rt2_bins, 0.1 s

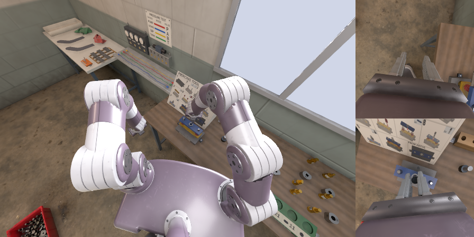R 486 14 220, 42 -1 -91, -2 -100 1, 19. L 321 344 193, 23 35 -91, 83 -55 0, 44. Base. Camera 10 18 904, 53 11 -84, 21 -98 0

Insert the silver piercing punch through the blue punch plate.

0 128 128 128 128 128 128 255 128 128 128 128 128 128 135 128 128 128
